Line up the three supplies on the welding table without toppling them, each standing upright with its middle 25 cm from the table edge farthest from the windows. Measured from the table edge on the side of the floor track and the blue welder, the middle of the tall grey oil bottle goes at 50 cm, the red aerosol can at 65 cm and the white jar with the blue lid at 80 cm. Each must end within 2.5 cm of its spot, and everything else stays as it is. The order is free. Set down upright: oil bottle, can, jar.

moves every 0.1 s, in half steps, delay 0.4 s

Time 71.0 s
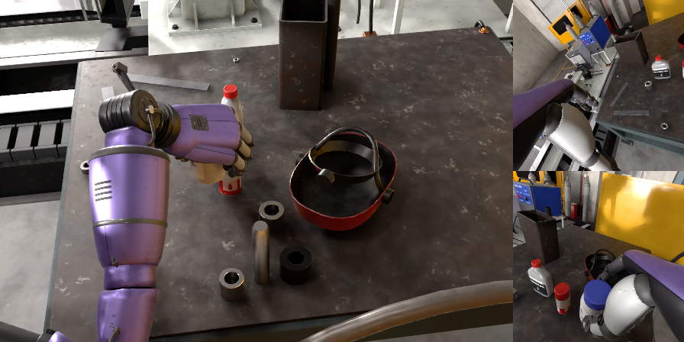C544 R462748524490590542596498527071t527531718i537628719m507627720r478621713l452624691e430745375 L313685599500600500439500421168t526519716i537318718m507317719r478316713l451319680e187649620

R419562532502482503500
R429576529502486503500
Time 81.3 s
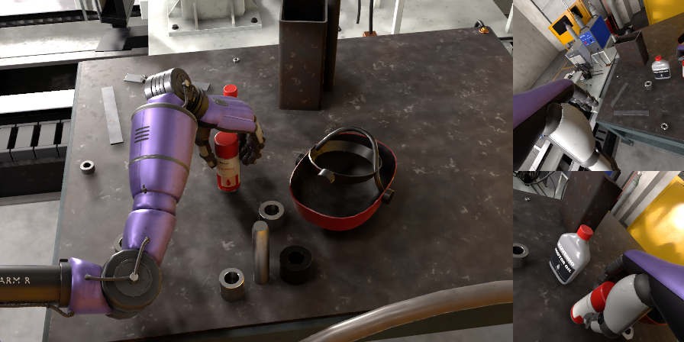C544 R472791569500600500584500554057t527537718i536620720m507621720r478614713l452617691e428753431 L313685599500600500439500421168t526519716i537318718m507317719r478316713l451319680e186649620

R394484517497490502500
R395494518497490502500e482508548
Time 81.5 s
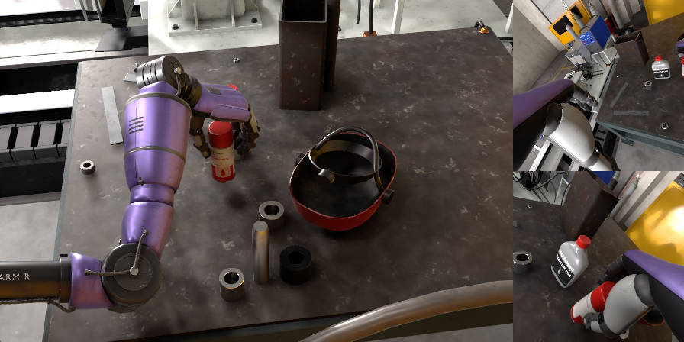C544 R467783569500600501583499555057t527537718i536620720m507621720r478614713l452617691e429749432 L313685599500600500439500421168t526519716i537318718m507317719r478316713l451319680e186649619

R396506517497490502500e481510546
R401512517496490505500e478516546
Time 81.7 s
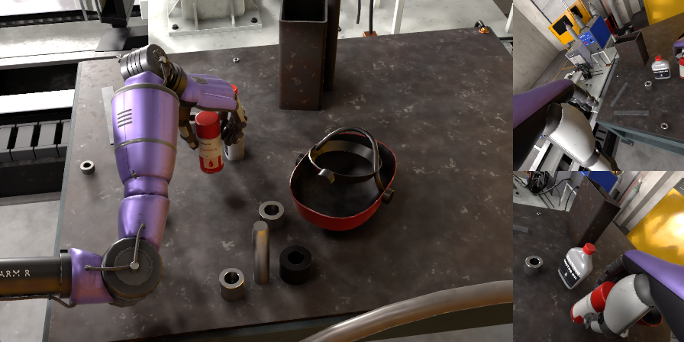C544 R458776571501600502582498557057t527537718i536620720m507621720r478614713l452617691e429748434 L313685599500600500439500421168t526519716i537318718m507317719r478316713l451319680e187649620

R409522515496490505500e476522542
R424532513498492504500e478524534
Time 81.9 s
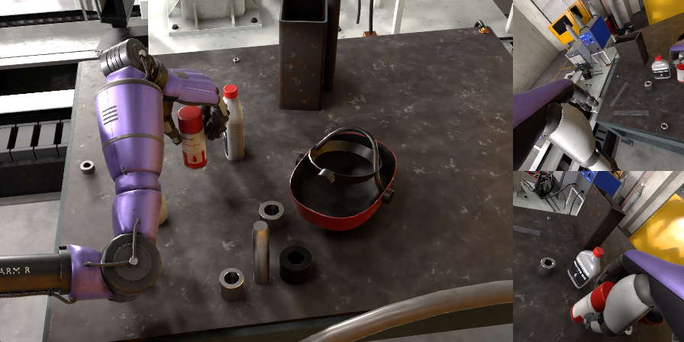C544 R446775573502600502580498560057t527537718i536620720m507621720r478614713l452617691e428749437 L313685599500600500439500421168t526519716i537318718m507317719r478316713l451319680e187649620

R442540509498494504500
R461544505
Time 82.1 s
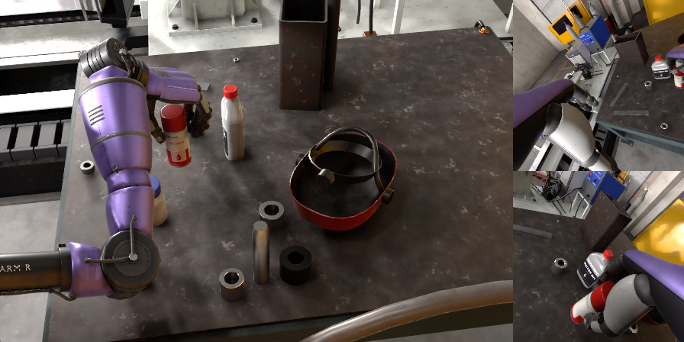C544 R435775575502600502578497562057t527537718i536620720m507621720r478614713l452617691e426750440 L313685599500600500439500421168t526519716i537318718m507317719r478316713l451319680e187649620

R478540502
R488532500499498503500
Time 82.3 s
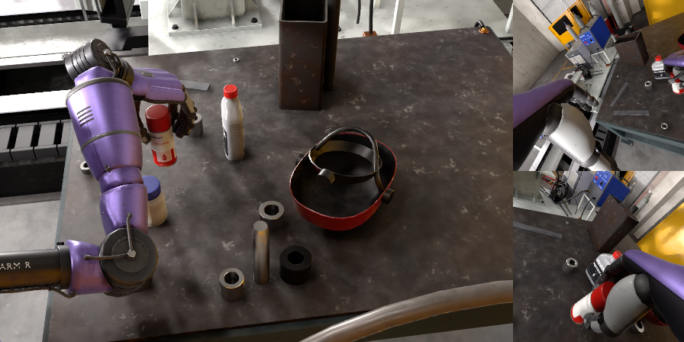C544 R425778577502600501576498565057t527537718i536620720m507621720r478614713l452617691e424753443 L313685599500600500439500421168t526519716i537318718m507317719r478316713l451319680e187649620

R495516499t500522496i500485497
R496504498501498502500
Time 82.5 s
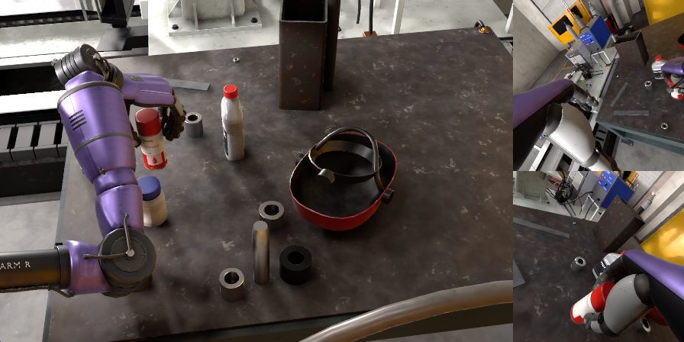C544 R419782578502600501575498566057t527537718i536620720m507621720r478614713l452617691e423755445 L313685599500600500439500421168t526519716i537318718m507317719r478316713l451319680e186649620

hold
R499494498
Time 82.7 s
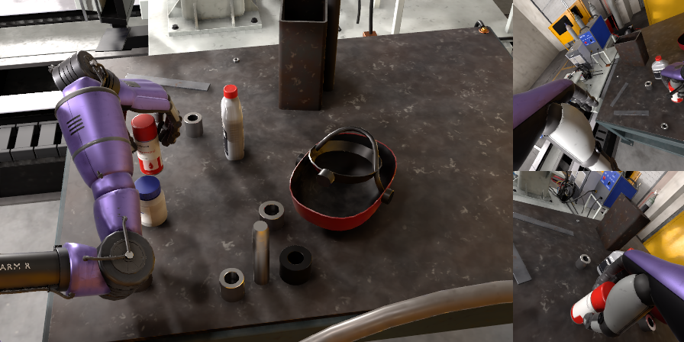C544 R416788579501600500575499567057t527537718i536620720m507621720r478614713l452617691e422758445 L313685599500600500439500421168t526519716i537318718m507317719r478316713l451319680e186649620

hold
hold
